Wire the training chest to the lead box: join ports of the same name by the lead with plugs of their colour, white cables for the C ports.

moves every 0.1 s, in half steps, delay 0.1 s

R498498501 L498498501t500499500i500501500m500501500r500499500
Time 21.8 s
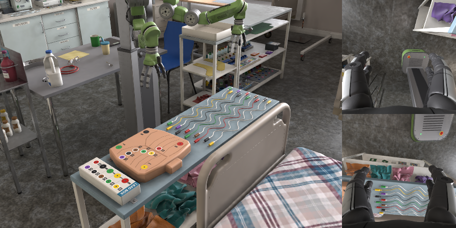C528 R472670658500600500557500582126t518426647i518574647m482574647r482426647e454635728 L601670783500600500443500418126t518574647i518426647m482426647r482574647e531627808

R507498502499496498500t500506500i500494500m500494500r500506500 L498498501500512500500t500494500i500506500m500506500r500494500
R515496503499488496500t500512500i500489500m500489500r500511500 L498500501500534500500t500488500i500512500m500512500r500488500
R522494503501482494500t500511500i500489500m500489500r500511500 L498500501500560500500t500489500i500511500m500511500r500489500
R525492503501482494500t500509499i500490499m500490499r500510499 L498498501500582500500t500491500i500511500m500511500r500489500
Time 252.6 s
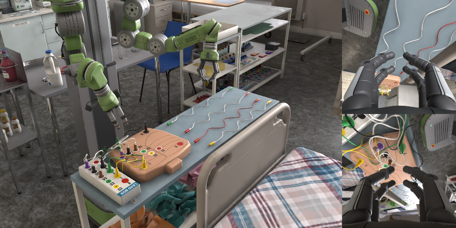C528 R447669557532594513462500593017t518483646i518517646m482517647r482484646e401638618 L545670662489594468595500469017t518516647i518483647m482483646r482517647e484636708

B490563501
B490561501
B490557500
B491554500
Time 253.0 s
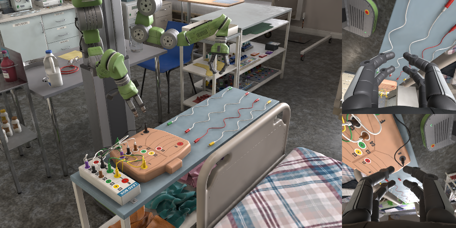C528 R463669580532594513462500593017t518483646i518517646m482517647r482484646e416638641 L561670685489594468595500469017t518516647i518483647m482483646r482517647e500635730

B491551500
B492546500
B493541500
B494536501
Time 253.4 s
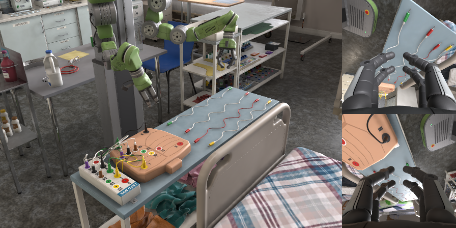C528 R474669597532594513462500593017t518483646i518517646m482517647r482484646e426638655 L572670702489594468595500469017t518516647i518483647m482483646r482517647e509635744

B495531500
B496525500
B497519500
B498513500
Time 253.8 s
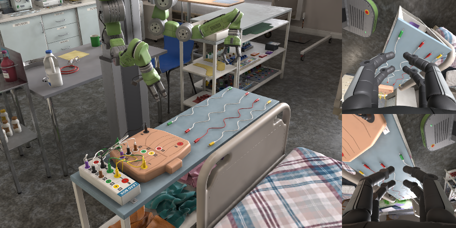C528 R482669610532594513462500593017t518483646i518517646m482517647r482484646e435638668 L580670715489594468595500469017t518516647i518483647m482483646r482517647e518635758

B499507500
hold
hold
hold
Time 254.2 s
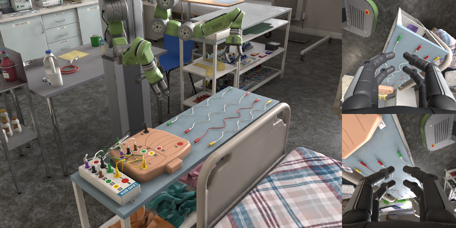C528 R484669612532594513462500593017t518483646i518517646m482517647r482484646e436638670 L582670717489594468595500469017t518516647i518483647m482483646r482517647e519635759

hold
hold
hold
R505510506488496517500t500494500i500506500m500506500r500494500
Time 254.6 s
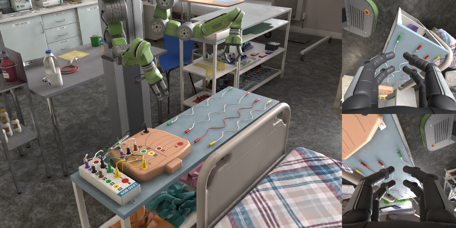C528 R483670611532594513462500593017t518483646i518517646m482517647r482484646e436638670 L581670716489594468595500469017t518516647i518483647m482483646r482517647e519635759

R509522508477492535500t500490500i500510500m500510500r500489500
R516530511470490546500
R518536514464488552500i500506500
R521538517461486558500
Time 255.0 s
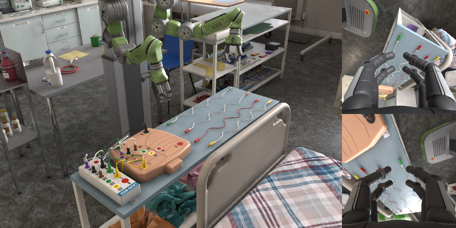C528 R485675613505600497456505590035t518474647i518525647m482526647r482474646e441639675 L581670716489594468595500469017t518516647i518483647m482483646r482517647e519635759

R522538519461486558500
R521540517461486558500
R521544517461486558500
R522546519460486556500
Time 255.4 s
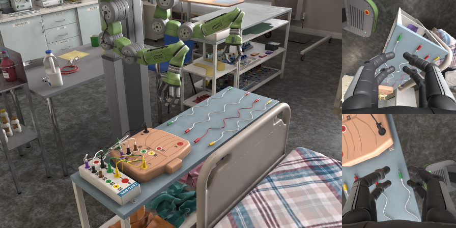C528 R489684615463587467443507582037t518473647i518527647m482527647r482473646e450641680 L582670716489594468595500469017t518516647i518483647m482483646r482517647e519635759

R522546519461486555500
R519546518464486552500
R517542515468488547500
R513534513474490538500
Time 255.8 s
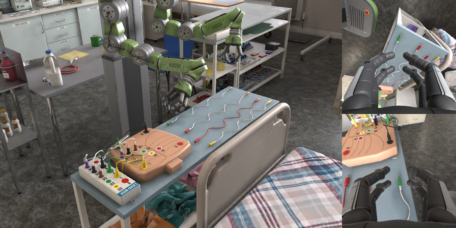C528 R494693618438553442433503574037t518473647i518527647m482527647r482473646e463644682 L582670716489594468595500469017t518516647i518483647m482483646r482517647e519636759

R510526510481492527500
R502514506490496513500
hold
hold
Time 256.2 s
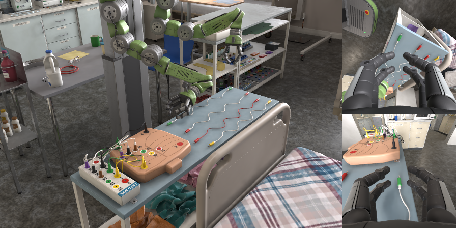C528 R496697620433533433429500571037t518473647i518527647m482527647r482473646e470645682 L582670717489594468595500469017t518516647i518483647m482483646r482517647e519635759

hold
hold
hold
R499500498
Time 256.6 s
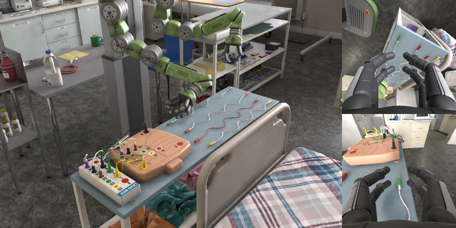C528 R495697620434534433429500571037t518473647i518527647m482527647r482473646e469645682 L582670717489594468595500469017t518516647i518483647m482483646r482517647e519635759

hold
R497500500
hold
hold
R488510491500498500500t500503500i500497500m500497500r500502500
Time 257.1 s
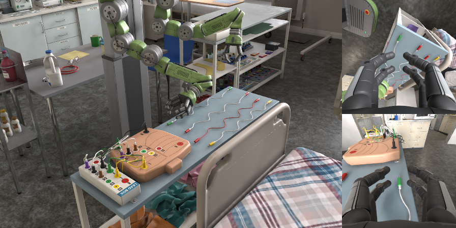C528 R496698620434534433429500571037t518473647i518527647m482527647r482473646e469645682 L582670717489594468595500469017t518516647i518483647m482483646r482517647e519635759

R481522485500496500500t500508500i500492500m500495500r500508500
R479524486500496500500t500505500i500490500m500495500r500510500
R486522491500496500500t500505500i500495500m500495500r500504500
R492522496t500504500i500496500m500495500r500505500
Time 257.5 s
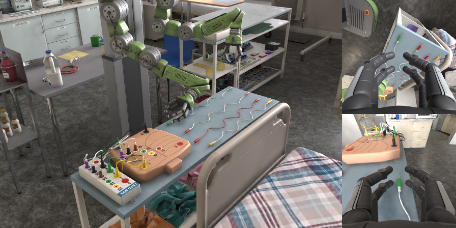C528 R492703617435534432427500569023t518480646i518519647m482522647r482481646e466649682 L582670716489594468595500469017t518516647i518483647m482483646r482517647e519635759

R497518500t500501500m500498500r500501500
R500512500t500509497i500485495m500486495r500514495
R500506500t500501500i500499500m500497500r500501500
R497502500t500507498i500491497m500490497r500509497
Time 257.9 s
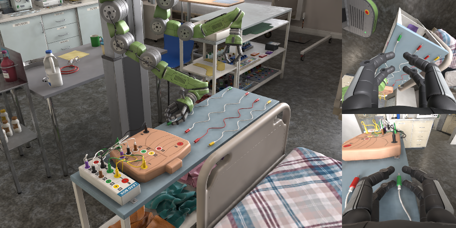C528 R492706616435534431427500569008t518486645i518510644m482513645r482488644e467650681 L582670717489594468595500469017t518516647i518483647m482483646r482517647e519635759

Rt500497501i500506502m500503502r500496502
Rt500497501m500504502r500495502
Rm500505502
Rt500496501m500502502r500499502
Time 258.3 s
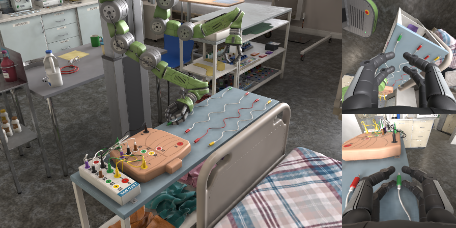C528 R492706617436534431427500569014t518484646i518515646m482514646r482485646e467650681 L582670717489594468595500469017t518516647i518483647m482483646r482517647e519635759

R496502501i500504501m500480490r500521490
Ri500504500m500479489
Rm499482491r499517491
Rt500499500m499483492r499516492
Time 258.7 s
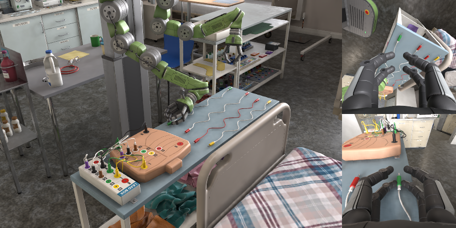C528 R492706616436534431427500569022t518481647i518519646m482511645r482489645e467650681 L582670717489594468595500469017t518516647i518483647m482483646r482517647e519635759

Rm499484492r499516492
Rm499484492r499516492
Rm499484492r499516492
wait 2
R497474502505502494500 L495508496514504492500t500504500i500497500m500497500r500503500
R498448504510504487500 L494518492529508483500t500509500i500491500m500491500r500508500
R502442506519508473500 L492522489542510476500t500510500i500490500m500490500r500510500
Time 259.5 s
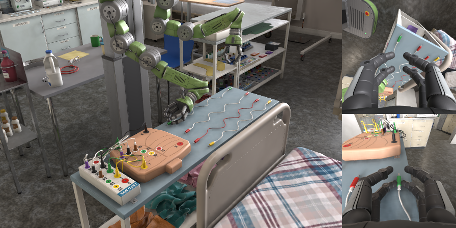C528 R493702617436538433428501569023t518480647i518520646m482511644r482489644e464648682 L582671716493597475594499467021t518518647i518482647m482482646r482518647e518637757

R504450509527510459500e482490499 L489526486549510472500e481514469
R507450512532512453500 L488532484551512471500e479514469
R507450515536514448500e462468494 L488534484553514470500
R508450517537516446500 L488534484551514468500
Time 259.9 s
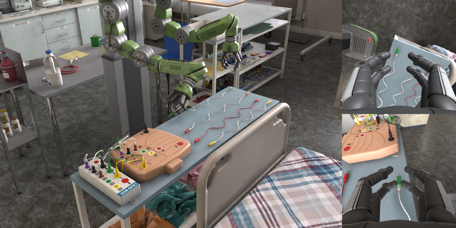C528 R494692620449569449435507575023t518480647i518520646m482511644r482489644e455643682 L580678714512599511590494458038t518527647i518473647m482473646r482527647e513641750

R508452517538516448500 L488536484551512468500
R507454515538514448500 L488538484551512468500
R509454516537514446500 L488540484553512470500
R509456518537516446500 L488540484553512470500
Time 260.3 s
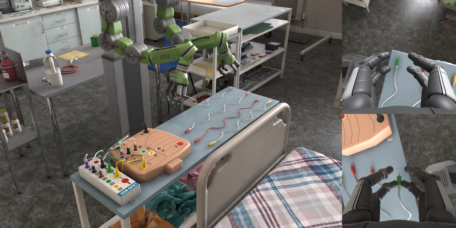C528 R497682624479595477447509584023t518480647i518520646m482511644r482489644e447640680 L579686711537581545584492446038t518527647i518473647m482473646r482527647e510649743

R509458518537514449500 L488540484551514468500
R509464518535512453500e474502489 L489538486547514472500
R509468518532512456500e476504491 L490536490540510477500e495512481
R508474514526510465500e486502495 L491528492531508481500e499508468
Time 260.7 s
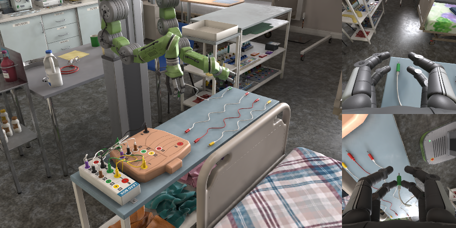C528 R501674628512599500457505590023t518480647i518520646m482511644r482489644e442640678 L577693708555553565578497437038t518527647i518473647m482473646r482527647e508653737

R506480511519508475500 L494520495523506485500
R503490508509504486500 L496510498512504493500
L498502501
R498500504502500499500
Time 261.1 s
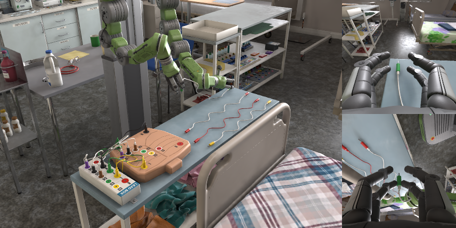C528 R503670630532594513462500593023t518480647i518520646m482511644r482489644e439642678 L576697707563534570574500433038t518527647i518473647m482473646r482527647e508654731

R498498504
hold
hold
hold
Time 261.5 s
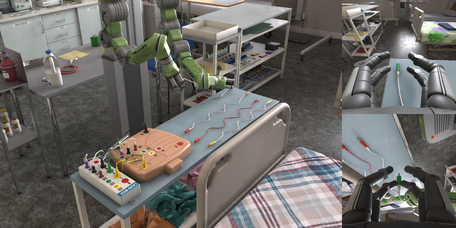C528 R503670631532594513463500593023t518480647i518520646m482511644r482489644e439642678 L576697707563535570574500433038t518527647i518473647m482473646r482527647e508654731

R500500503
R501500504
hold
hold
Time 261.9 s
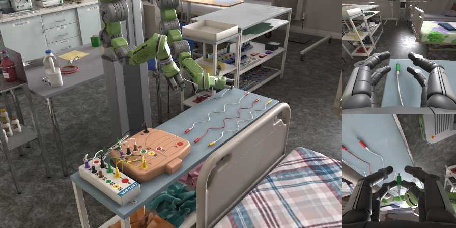C528 R503670631532594513463500593023t518480647i518520646m482511644r482489644e439642678 L576697707563535570574500433038t518527647i518473647m482473646r482527647e508654732

hold
L507510512499498498500t500494500i500506500m500505500r500494500
L514522522500496497500t500490500i500511500m500511500r500489500
L514526522t500490497i500515495m500515496r500484495
L509524516t500499500i500501500m500501500r500498500
